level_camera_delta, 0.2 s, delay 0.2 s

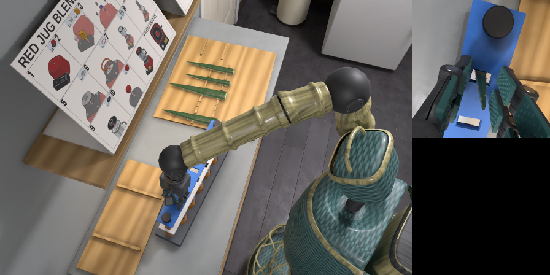R -103 1166 476, -5 100 -7, -89 -1 46, 32. Base. Camera 2223, 0 86 52, 100 0 0

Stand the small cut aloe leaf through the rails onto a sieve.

R507490506 B500500500
